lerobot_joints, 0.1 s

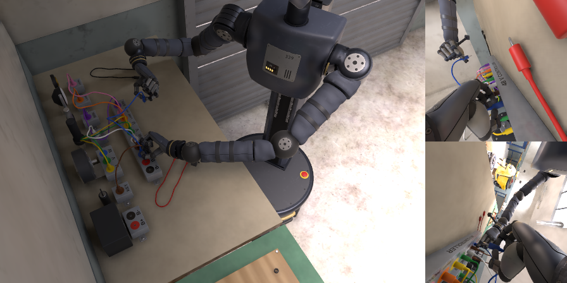R joints -21 33 51 109 112 -88 -141, 382 -426 123, 91 20 -36, -22 98 0, 2, tips 18 34 106, 19 56 107, 7 45 63, -10 43 56, -22 42 51. L joints 59 -13 -82 51 123 -21 -145, 551 -332 58, 67 -65 -36, 69 73 -4, 4, tips 13 -35 105, 18 -62 108, 7 -45 63, -10 -43 56, -22 -42 51. Torso joints 709. Base. Camera 1068 285 1214, -49 -29 -82, -51 86 0
{"right_j1.pos": -21.2, "right_j2.pos": 32.9, "right_j3.pos": 50.6, "right_j4.pos": 109.3, "right_j5.pos": 111.8, "right_j6.pos": -87.9, "right_j7.pos": -140.8, "right_grip.pos": 2, "right_thumb_x.pos": 18.2, "right_thumb_y.pos": 34.1, "right_thumb_z.pos": 106.0, "right_index_x.pos": 19.0, "right_index_y.pos": 56.2, "right_index_z.pos": 107.3, "right_middle_x.pos": 6.7, "right_middle_y.pos": 45.1, "right_middle_z.pos": 62.6, "right_ring_x.pos": -10.0, "right_ring_y.pos": 43.4, "right_ring_z.pos": 55.6, "right_little_x.pos": -21.7, "right_little_y.pos": 41.5, "right_little_z.pos": 51.1, "left_j1.pos": 59.5, "left_j2.pos": -12.7, "left_j3.pos": -81.7, "left_j4.pos": 50.6, "left_j5.pos": 123.4, "left_j6.pos": -20.7, "left_j7.pos": -145.1, "left_grip.pos": 4, "left_thumb_x.pos": 12.9, "left_thumb_y.pos": -34.9, "left_thumb_z.pos": 104.6, "left_index_x.pos": 17.8, "left_index_y.pos": -61.6, "left_index_z.pos": 108.2, "left_middle_x.pos": 6.6, "left_middle_y.pos": -45.4, "left_middle_z.pos": 62.9, "left_ring_x.pos": -10.0, "left_ring_y.pos": -43.4, "left_ring_z.pos": 55.8, "left_little_x.pos": -22.0, "left_little_y.pos": -42.2, "left_little_z.pos": 50.9, "t1.pos": 709.0, "forward.pos": 0.0, "left.pos": 0.0, "turn_left.pos": 0.0}

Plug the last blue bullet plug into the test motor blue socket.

{"right_j1.pos": -18.9, "right_j2.pos": 36.8, "right_j3.pos": 51.3, "right_j4.pos": 110.4, "right_j5.pos": 113.1, "right_j6.pos": -87.4, "right_j7.pos": -135.2, "right_grip.pos": 0, "right_thumb_x.pos": 18.5, "right_thumb_y.pos": 40.8, "right_thumb_z.pos": 102.4, "right_index_x.pos": 20.6, "right_index_y.pos": 47.5, "right_index_z.pos": 102.0, "right_middle_x.pos": 6.7, "right_middle_y.pos": 45.1, "right_middle_z.pos": 62.5, "right_ring_x.pos": -10.3, "right_ring_y.pos": 42.8, "right_ring_z.pos": 55.7, "right_little_x.pos": -21.0, "right_little_y.pos": 41.0, "right_little_z.pos": 51.5, "left_j1.pos": 61.4, "left_j2.pos": -9.4, "left_j3.pos": -85.1, "left_j4.pos": 57.1, "left_j5.pos": 122.3, "left_j6.pos": -17.5, "left_j7.pos": -139.6, "left_grip.pos": 5, "left_thumb_x.pos": 12.3, "left_thumb_y.pos": -33.8, "left_thumb_z.pos": 104.2, "left_index_x.pos": 17.0, "left_index_y.pos": -62.8, "left_index_z.pos": 108.3, "left_middle_x.pos": 6.7, "left_middle_y.pos": -45.4, "left_middle_z.pos": 63.0, "left_ring_x.pos": -10.2, "left_ring_y.pos": -43.3, "left_ring_z.pos": 55.6, "left_little_x.pos": -21.6, "left_little_y.pos": -41.9, "left_little_z.pos": 51.1, "t1.pos": 709.5, "forward.pos": -0.1, "left.pos": 0.0, "turn_left.pos": 0.0}
